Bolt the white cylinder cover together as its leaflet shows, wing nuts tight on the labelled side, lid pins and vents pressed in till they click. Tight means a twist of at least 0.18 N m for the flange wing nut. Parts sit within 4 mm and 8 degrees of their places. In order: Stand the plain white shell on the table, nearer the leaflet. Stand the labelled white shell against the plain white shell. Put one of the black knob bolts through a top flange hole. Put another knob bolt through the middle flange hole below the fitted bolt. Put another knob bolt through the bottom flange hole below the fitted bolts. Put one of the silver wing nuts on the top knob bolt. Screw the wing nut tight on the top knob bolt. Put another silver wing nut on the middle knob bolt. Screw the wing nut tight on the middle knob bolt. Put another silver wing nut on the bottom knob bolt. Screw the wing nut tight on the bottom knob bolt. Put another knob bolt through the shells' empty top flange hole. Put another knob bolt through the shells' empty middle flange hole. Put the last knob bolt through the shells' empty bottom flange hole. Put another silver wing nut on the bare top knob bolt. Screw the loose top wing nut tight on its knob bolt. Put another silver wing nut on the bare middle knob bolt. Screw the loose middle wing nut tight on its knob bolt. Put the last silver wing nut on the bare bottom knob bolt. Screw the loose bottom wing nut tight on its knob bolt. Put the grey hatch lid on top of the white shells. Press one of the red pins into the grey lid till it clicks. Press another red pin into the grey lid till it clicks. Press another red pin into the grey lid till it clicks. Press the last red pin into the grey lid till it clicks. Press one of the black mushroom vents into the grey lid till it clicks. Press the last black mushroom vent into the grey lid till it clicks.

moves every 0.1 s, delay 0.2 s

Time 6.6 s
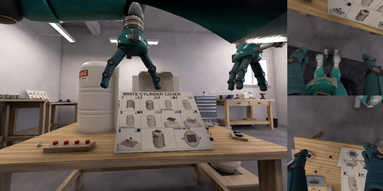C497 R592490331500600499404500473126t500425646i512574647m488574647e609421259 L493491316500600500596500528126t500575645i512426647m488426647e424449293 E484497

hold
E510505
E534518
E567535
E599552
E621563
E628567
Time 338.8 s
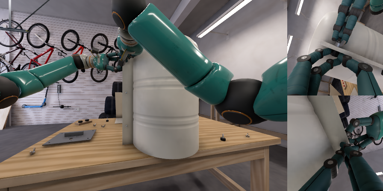C500 R485460355487504599411456490000t500520644i512520657m488522657e551505298 L476462369600502500498593464000t500514645i512484646m488509640e403500308 E509500

R492505499490501548500
R491504498490501548500
R491502499491500546500
R493501499495500528500e483509486
R497500500499500510500
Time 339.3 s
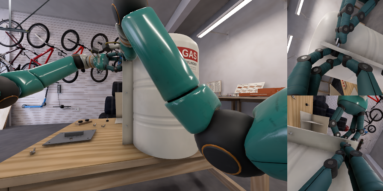C500 R482463355481510598482402506000t500520644i512520657m488522657e534520287 L476461369600502500498593464000t500514645i512484646m488509640e403500308 E509500

hold
hold
R502498497504500478500
R506497495509500457500
R507496493510500451500
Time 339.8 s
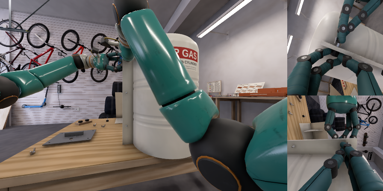C500 R482464354479509597495400508000t500520644i512521657m488522657e530522283 L476461369600502500498593464000t500514645i512484646m488509640e403500308 E509500

R508495493510500451500e533477523
R506493496510499452500e532472523
R505493499509500452500e529469520
R503493500509500451500
R501492500509499452500
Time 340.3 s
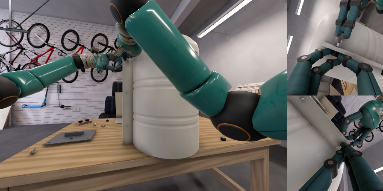C500 R485461352487505599417445491000t500520644i512521657m488522657e546511295 L476461369600502500498593464000t500514645i512484646m488509640e403500308 E509500

R500492500510500452500
R499492499510500451500
R497492499509500451500
R496493499509500452500e518457506
R495494499510500451500
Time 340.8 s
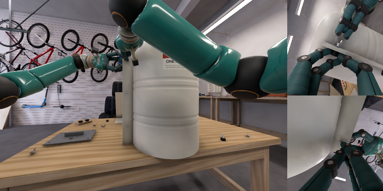C500 R486457351488496599407536490000t500520644i512521657m488522657e559493302 L476461369600502500498593464000t500514645i512484646m488509640e403500308 E509500

R494495499509500452500
R494496499509500452500
R493497498509499451500
R493498498509500451500
R493500498510500452500
